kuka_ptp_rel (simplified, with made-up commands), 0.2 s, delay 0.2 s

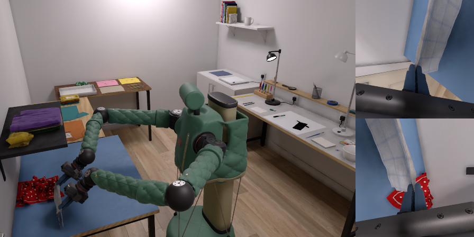R joints 95 28 -95 103 42 -75 -6, 905 9 128, 78 0 -62, 62 0 78, 3. L joints 105 48 -109 110 46 -60 -11, 905 215 128, 78 0 -62, -62 0 -78, 2. Torso joints 468. Base. Camera 838 1439 1065, -38 -84 -40, -91 41 0

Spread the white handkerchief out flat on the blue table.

R: PTP_REL {A1 -0.78, A2 0.96, A3 -0.31, A4 3.04, A5 -1.69, A6 -1.36, A7 1.78}
R: GRIP(5.9)
L: PTP_REL {A1 -0.95, A2 0.82, A3 0.08, A4 2.88, A5 -2.42, A6 -1.51, A7 2.11}
L: GRIP(0.0)
